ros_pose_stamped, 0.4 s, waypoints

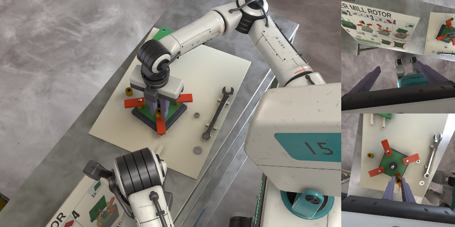R 440 -255 104, 0 0 -100, -98 17 0, 21. L 353 118 346, 0 0 -100, 0 -100 0, 128. Base. Camera 235 343 1221, 14 -47 -87, -97 -23 -3
right_pose: {position: {x: 0.4403, y: -0.2549, z: 0.1035}, orientation: {x: 0.643, y: -0.766, z: 0.001, w: 0.001}}
right_gripper: {position: 0.0209}
left_pose: {position: {x: 0.3533, y: 0.1179, z: 0.3463}, orientation: {x: 1.000, y: 0.000, z: 0.000, w: 0.001}}
left_gripper: {position: 0.1280}
base: {forward: 0.0000, left: 0.0000, turn_left: 0.000}

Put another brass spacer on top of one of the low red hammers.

right_pose: {position: {x: 0.4403, y: -0.2551, z: 0.0787}, orientation: {x: 0.643, y: -0.766, z: 0.001, w: 0.001}}
right_gripper: {position: 0.0166}
base: {forward: -0.0002, left: 0.0000, turn_left: 0.000}
